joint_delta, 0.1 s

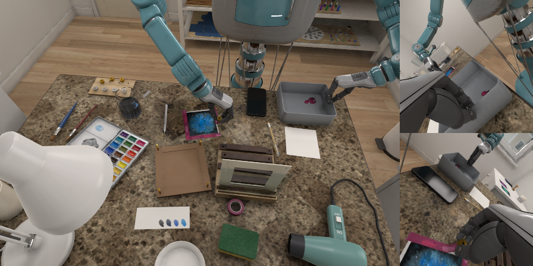R joints 63 31 -79 73 97 -52 -61, 491 -103 46, 0 0 -100, 3 100 0, 8, tips 15 35 125, 25 56 126, 6 59 126. L joints 3 46 -6 99 92 -79 -81, 345 286 60, 0 -18 -98, -6 98 -18, 0, tips 15 -39 124, 21 -51 126, 3 -52 125. Torso joints 332. Base. Camera 1035 -75 672, -59 -11 -80, -17 98 0

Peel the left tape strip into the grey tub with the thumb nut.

R504537497570485502543492t501512497i498494498m500493497 Lt502475489i499519491m501506497 B500500500
